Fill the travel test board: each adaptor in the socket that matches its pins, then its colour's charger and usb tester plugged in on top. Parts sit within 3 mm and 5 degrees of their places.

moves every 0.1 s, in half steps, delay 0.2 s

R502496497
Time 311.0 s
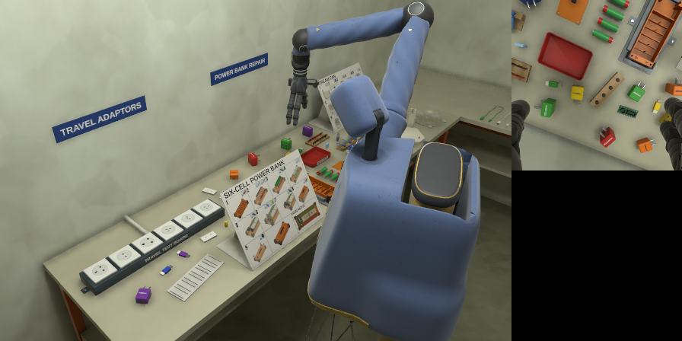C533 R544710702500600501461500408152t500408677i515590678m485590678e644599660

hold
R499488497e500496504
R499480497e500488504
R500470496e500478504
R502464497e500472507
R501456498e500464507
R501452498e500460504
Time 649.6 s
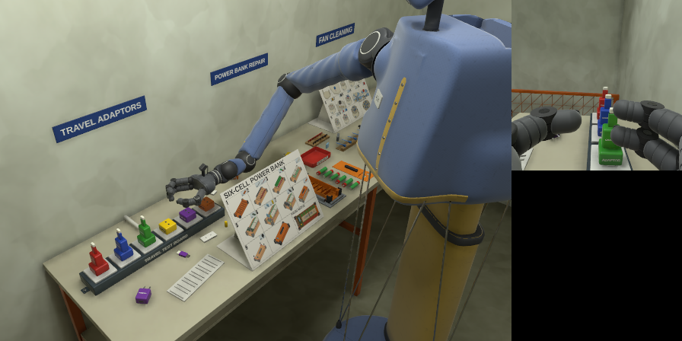C533 R423732576427500432432499573031t500472659i515526660m485526660e544683713

B482514431
B481516425
B481517423
B481516424
B481515426
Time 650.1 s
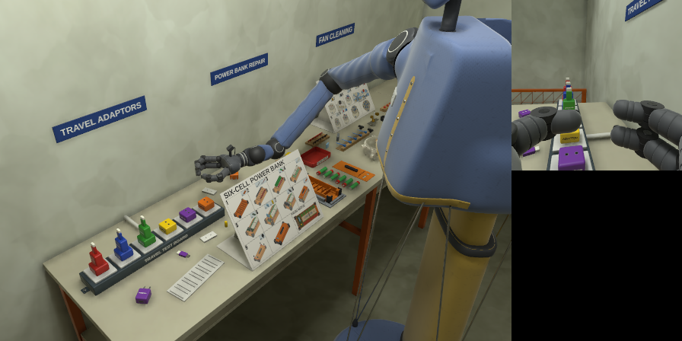C533 R445732621412499452452499588031t500472659i515526660m485526660e596683723

B482514432
B484513440
B487510450
B491507462
B494505475
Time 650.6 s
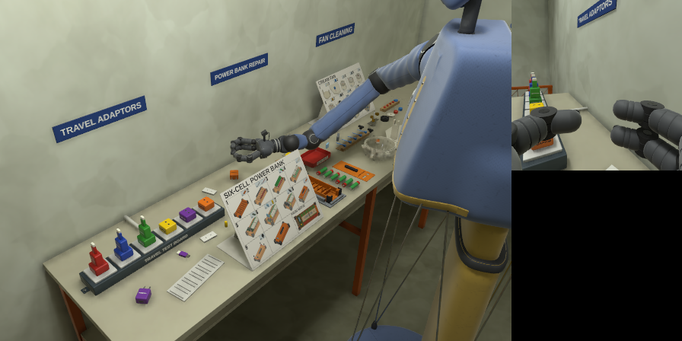C533 R478732658403499475475499597031t500472659i515526660m485526660e646683721

hold
hold
hold
hold
hold
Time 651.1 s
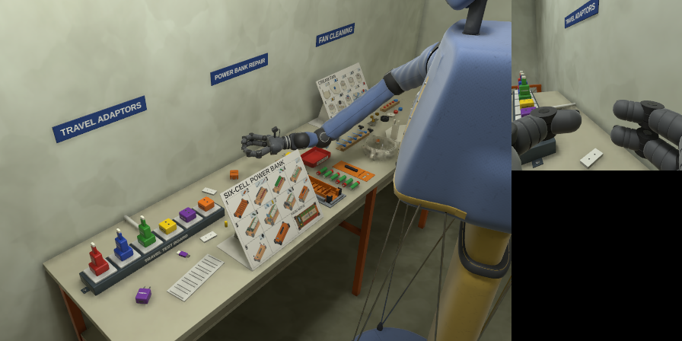C533 R481732662402500478478499598031t500472659i515526660m485526660e655683719

R500496516507500500500t500495500i500505500m500505500
R494500538516500496500t500489504i500511504m500511504
R490502564530500492500t500490503
R491504583547500488500i500507503m500507503
R494506596561496483500e503424534
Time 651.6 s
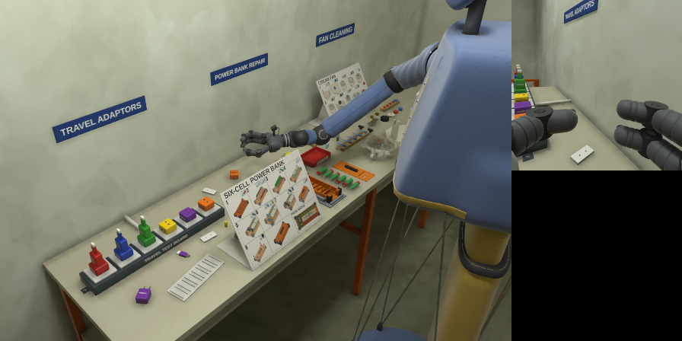C533 R480733672402506479478485596050t500463662i515535663m485535663e655679721

R500506607575492479500e501412538
R507504604580486478500e503410534
R517506598582482474500e503414530
R527506592583476472500
R537508584583470470500
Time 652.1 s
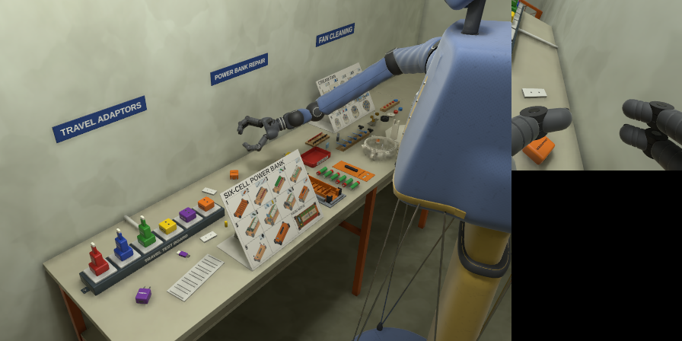C533 R480736697407533483465436568052t500462662i515537664m485537664e656658729

R547510574581464469500
R559512565578458469500
R568516554575454467500e505442512
R575518542571450465500e497448510
R579522528565446464500e489456507
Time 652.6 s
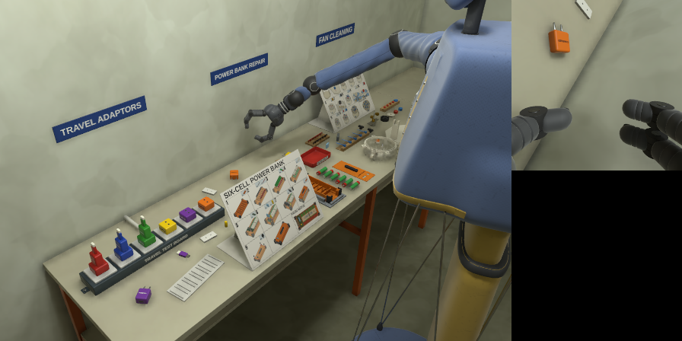C533 R494741717424564490436423495053t500462662i515537664m485537664e659641734

R584528519562440462500
R586532511557438462500
R589538503553436461500
R592546494544436461500
R592550489537438461500
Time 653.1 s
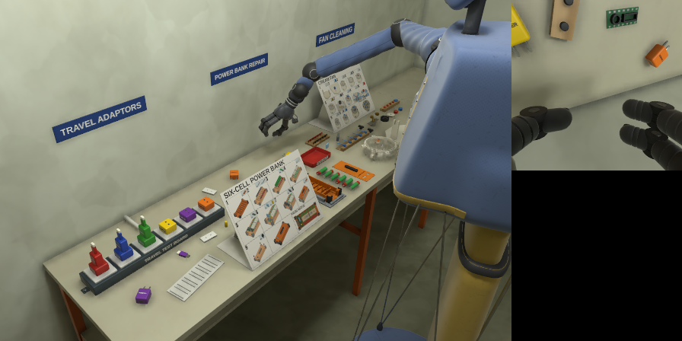C533 R516750724450587499441466427053t500462662i515537664m485537664e659632735

R586552488529446466500e472496500
R572552484521458473500e477500500
R546548485513472482500e475506499
R523542488506486490500e476516498
R506526494503494495500
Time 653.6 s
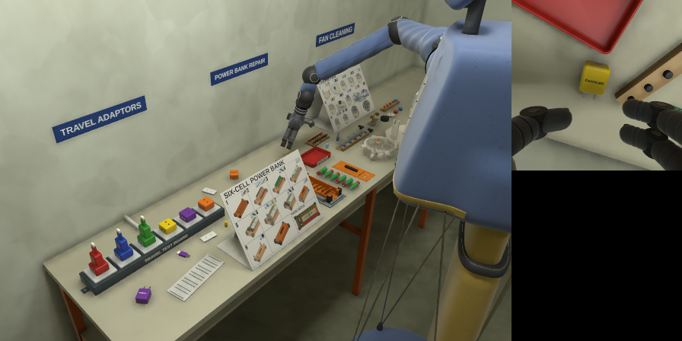C533 R537765722473596505475499403053t500462662i515537664m485537664e655631735

R503516495
hold
R502498497
hold
hold
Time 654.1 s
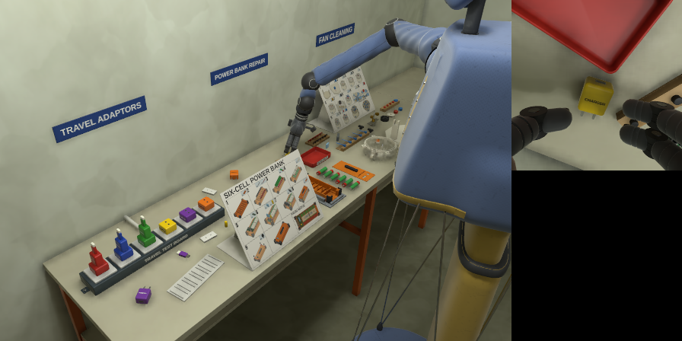C533 R538768722475597506477500403053t500462662i515537664m485537664e653632735

hold
R499516497
R502536497
R504542498
R503536499
R501526498
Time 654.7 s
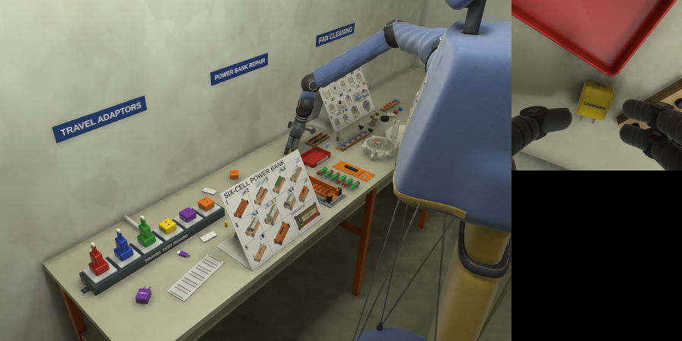C533 R538774722475597506477500403053t500462662i515537664m485537664e651635734

R502518497
R502510497
hold
R501498498
hold
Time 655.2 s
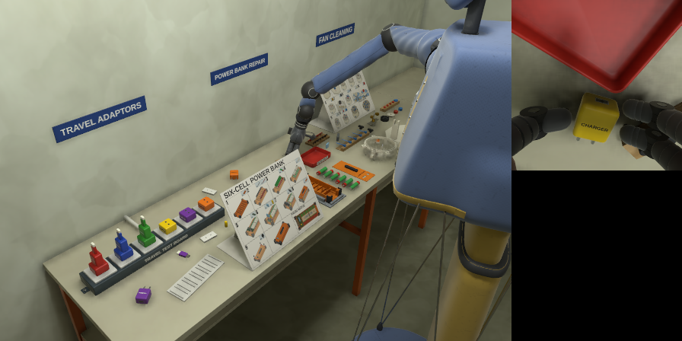C533 R538780722475597506476500403053t500462662i515537664m485537664e650638734

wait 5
R502498497
hold
hold
hold
R501496498t500506497i500495497m500495497
hold
hold
Rt500501499i500497499m500497499
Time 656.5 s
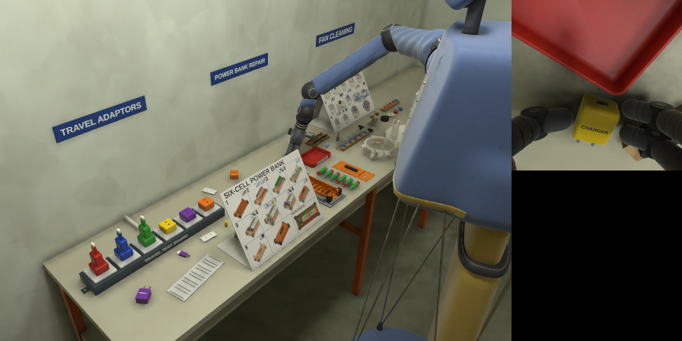C533 R538780722475597506476500403044t500467659i515533661m485533661e650638734

Ri500494499m500494499
R502496497
Rt500496501i500498499m500494499
Ri500501500m500495500
Rt500497501m500495500
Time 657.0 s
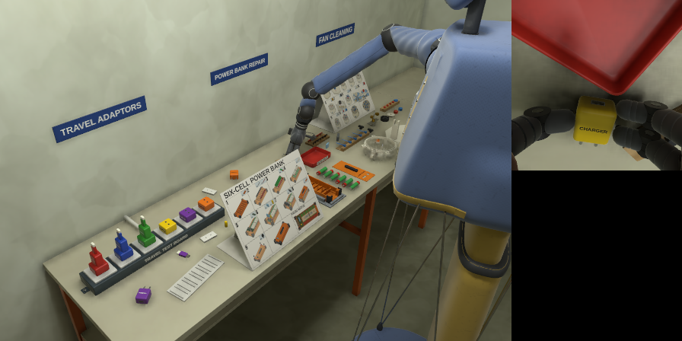C533 R538780722475597506476500403040t500465659i515529660m485526660e650638734

Ri500501500m500495500
Rm500495500
Rt500501500i500499500m500500499
Rt500511496i500492497m500494497
Rt500521491i500484493m500487493
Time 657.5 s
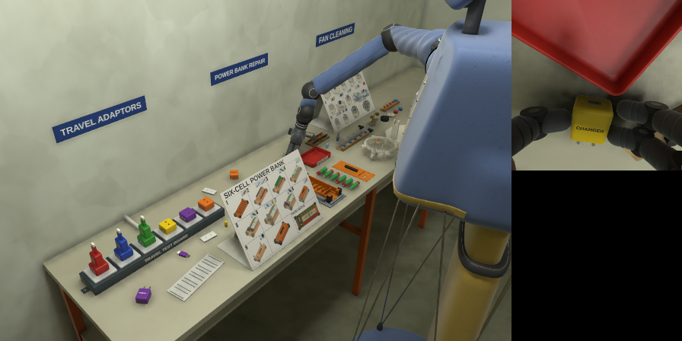C533 R538780722475597506476500403041t500463660i515530660m485522660e650638734

Rt500526488i500480491m500481490
Rt500523489i500483492m500480490
Rt500525487i500481492m500477489
Rt500526487m500477490
hold
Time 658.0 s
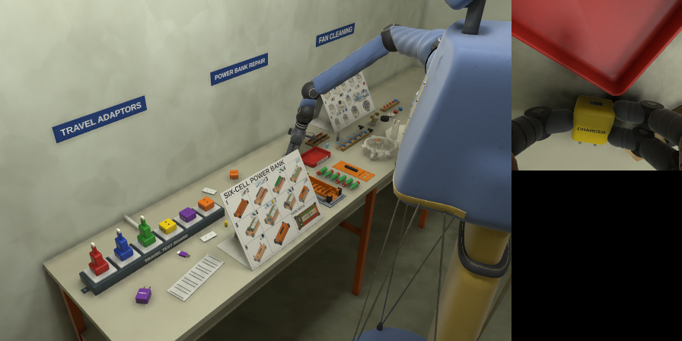C533 R538780722475597506476500403034t500467659i515525659m485522660e650638734

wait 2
R501482498
R501462498e505482503
R501442498
R500430496
R499420497
R499422497
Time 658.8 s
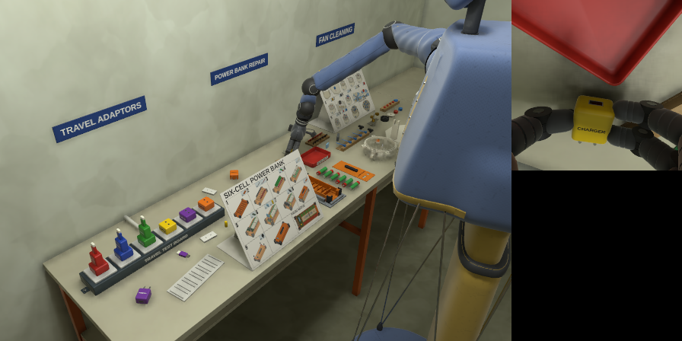C533 R538770722475597506476500403034t500467659i515525659m485522660e653633735

R500432500
R499446497
R499470497
R501488498
hold
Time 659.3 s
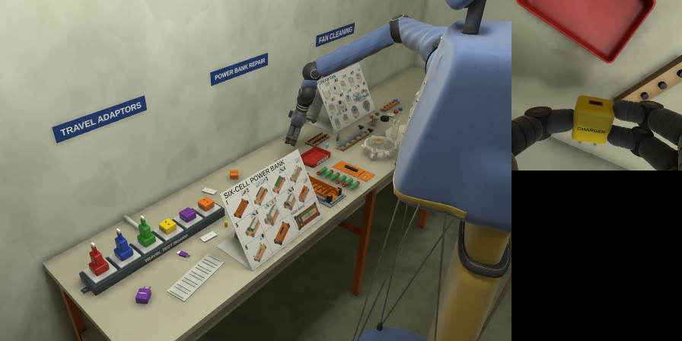C533 R538755722475597506476500403034t500467660i515525659m485522660e657628736

hold
hold
B503506509
B508515525
R495496493 B513525542
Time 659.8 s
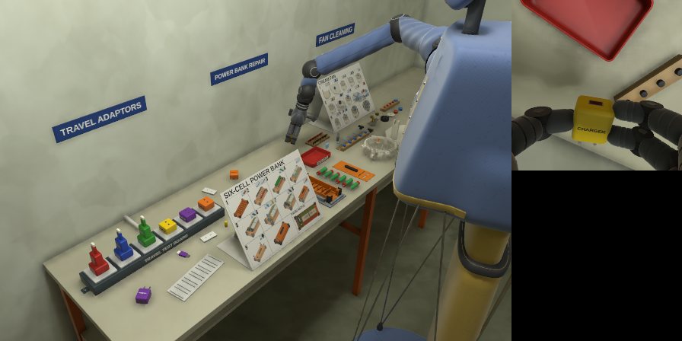C533 R538755722475597506477500403034t500467660i515525659m485521660e655628735

B517532555
B520538564
B521540566
Rt500526486i500482493m500477488 B520539564
B517533555
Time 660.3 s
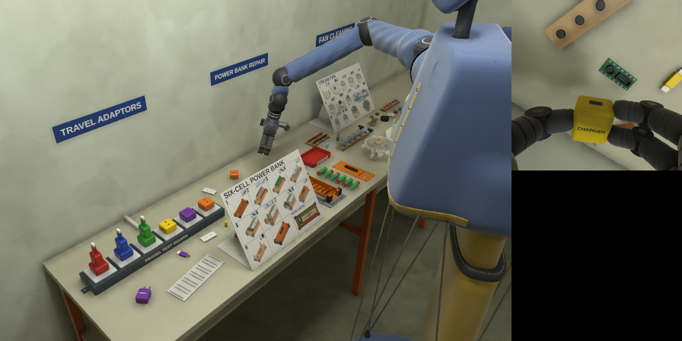C533 R486755681474597500497500400034t500467660i515525659m485521660e600628719

B513525542
B508515526
hold
hold
hold
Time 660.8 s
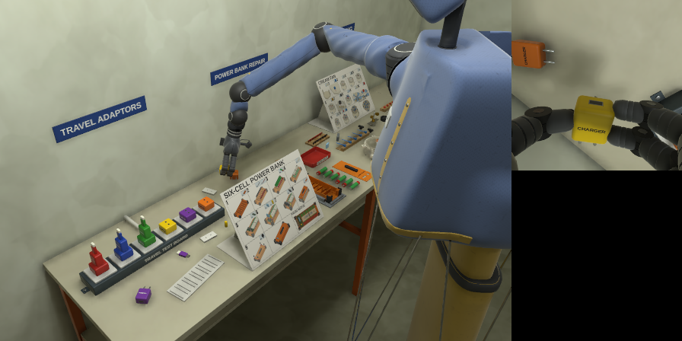C533 R460755651475597498510500400034t500467659i515525659m485522660e569628703

hold
hold
hold
hold
hold
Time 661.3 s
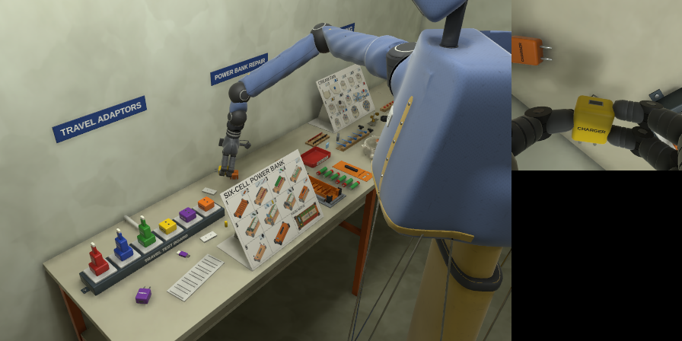C533 R460755651474597497510500400034t500467659i515525659m485522660e568628703

hold
hold
R491490483
R479480465499502502500
R467472446491514504500
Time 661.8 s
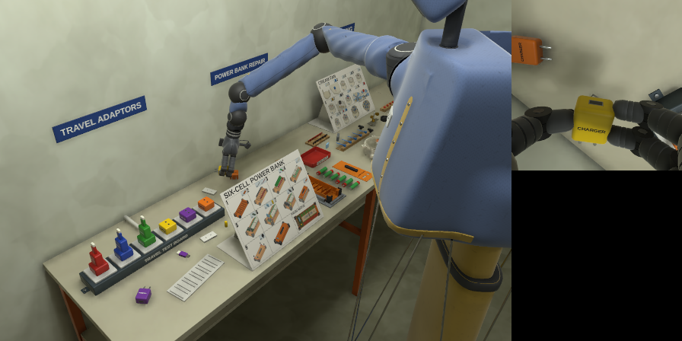C533 R461755651474597497510500400034t500467659i515525659m485522660e568628703

R460468435480528507500
R453466426468544511500
R449468421456558511500e503518499
R450476422447564511500e509522501
R450480422441566510500e515528502
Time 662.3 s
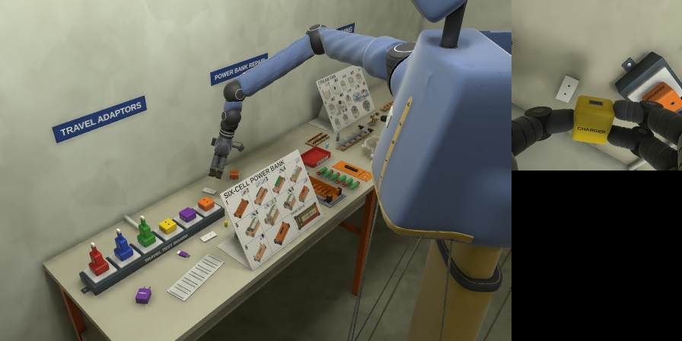C533 R450748635467594488486482403034t500467659i515525659m485522660e564630701

R453486426436564506500e520536502
R455488427432562502500e516540500
R455492430428560497500e511542497
R455492430425558493500
R455494430423554489500
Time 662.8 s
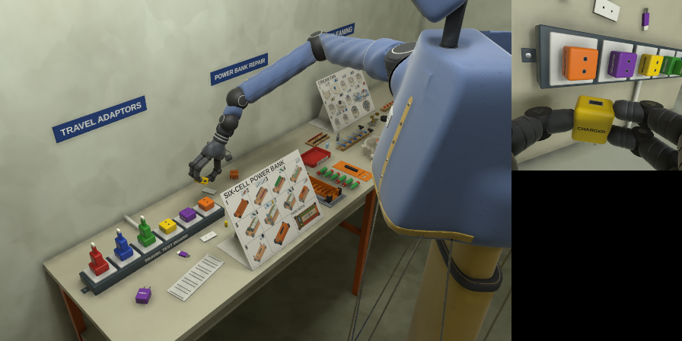C533 R436744615450579463440438449034t500467659i515525659m485522660e565639701

R455494430422548487500
R452494428419544485500
R451494425418540482500e484574472
R449498421420534479500
R446498418424528476500
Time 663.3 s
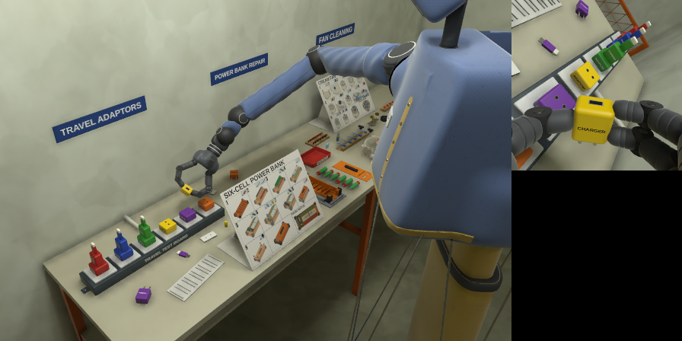C533 R422742594438550440423445533034t500467659i515525659m485522660e563655696

R450506420433520479500
R455510430446516485500
R472522453465510489500e476562458
R488528477482504494500e484538472
R498524492493502500500e494524483
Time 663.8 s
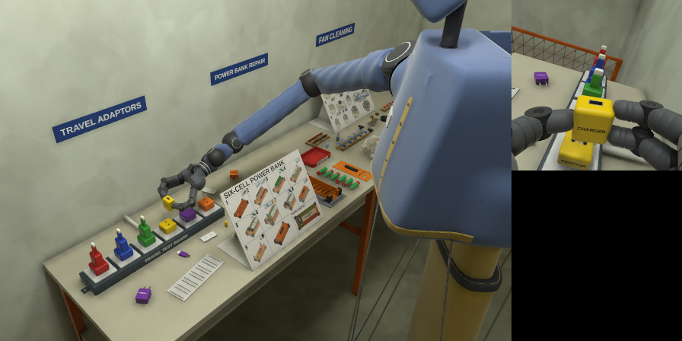C533 R410743576434528430425485565034t500467659i515525659m485522660e556675684

R500514496497502501500
hold
hold
hold
hold
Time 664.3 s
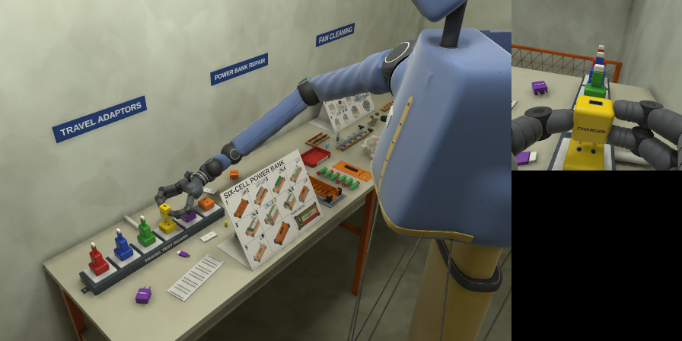C533 R409748574434526430426490566034t500467659i515525659m485522660e555678681

hold
hold
hold
R500496496
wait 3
R503500499
R503504499
R503506499
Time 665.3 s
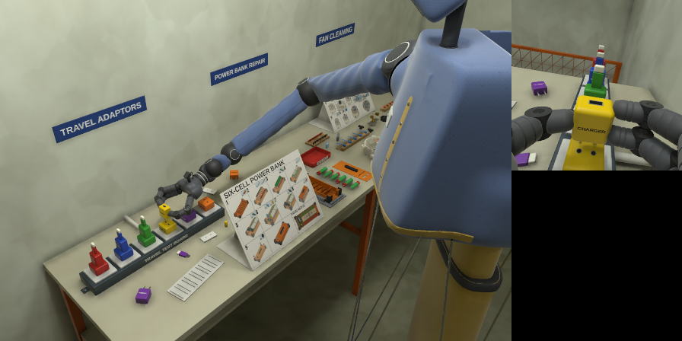C533 R409748574434526430426490566034t500467659i515525659m485522660e555678681

R503506499
R504508500502498501500i500482493m500477487
R503508499
R501506498
R501506498
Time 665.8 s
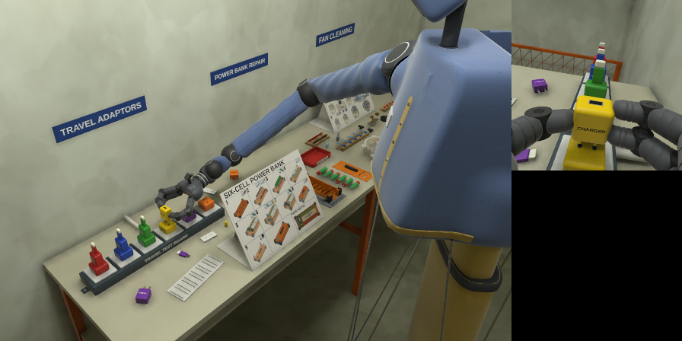C533 R410751575434526429425489566034t500467659i515525659m485522660e555679681

R503504499
hold
hold
R504506498
R504512498500500500500
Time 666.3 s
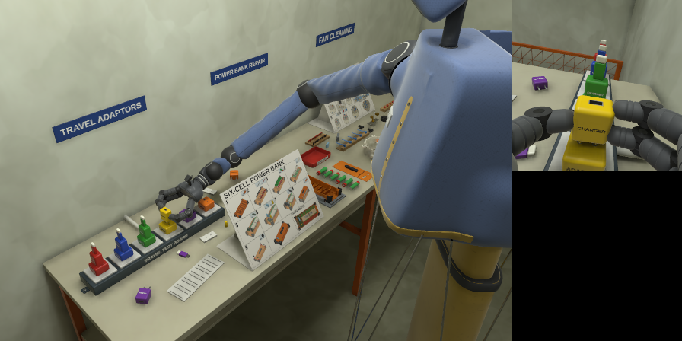C533 R409752575434526429425489566034t500467660i515525659m485522660e555680680

R503518499
R503518499
R504518498
R505518499
R505518499
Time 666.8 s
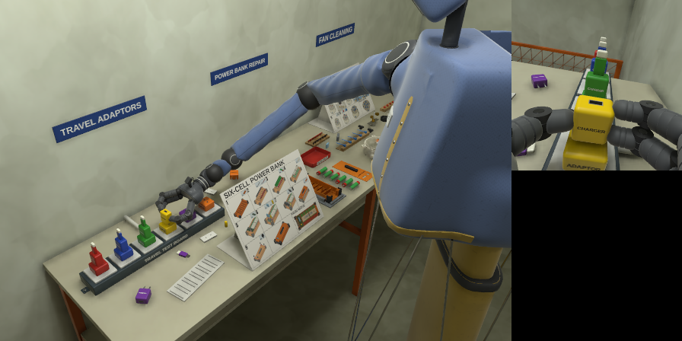C533 R409755575434525429426489566034t500467660i515525659m485521660e555682679

R505520499
hold
hold
Ri500481491m500478489
hold
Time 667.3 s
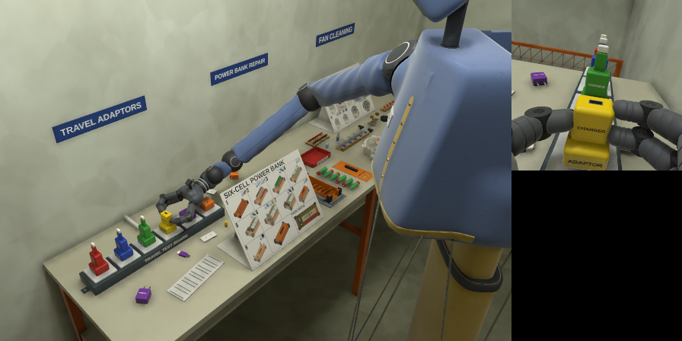C533 R409756575434525430426489566034t500467660i515525659m485521660e554683678

Rt500520490i500485493m500483492
R505506499t500507497i500494498m500494498
R505500499t500499501i500500501m500501500
Rt500499503i500502500m500502500
Rt500498506i500503500m500503500
R504498498t500498507i500504500m500504500
Rt500493508i500511503m500515502e494496499
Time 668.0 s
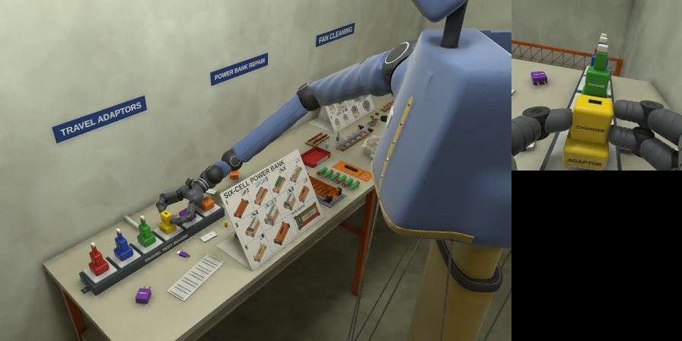C533 R410757575434526430426489566038t500464662i515526660m485523660e555682679

Ri500509504m500513503
Rt500498500m500509502
R504494498t500500497i500502501m500503501
R510480506t500504493
R518464517502500501500t500503493
